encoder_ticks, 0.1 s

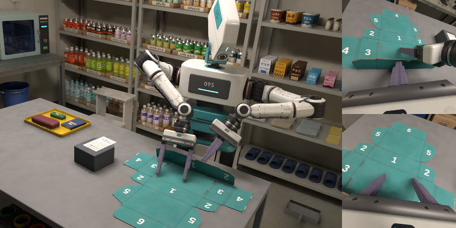R joints 115 6 -127 89 -102 50 87, 599 -8 19, 57 5 -82, 8 -100 0, 95. L joints 100 52 -102 123 -117 50 83, 510 95 62, 54 -40 -74, -12 -91 40, 0. Torso joints 312. Base. Camera 1672 305 718, -89 -28 -37, -34 94 9
3351,2112,605,3064,885,2618,3042,95,3186,2636,884,3450,718,2618,2998,0,312,0,0,2048

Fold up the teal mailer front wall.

3337,2111,604,3056,901,2612,3021,95,3183,2593,886,3336,853,2595,2867,0,311,0,0,2048
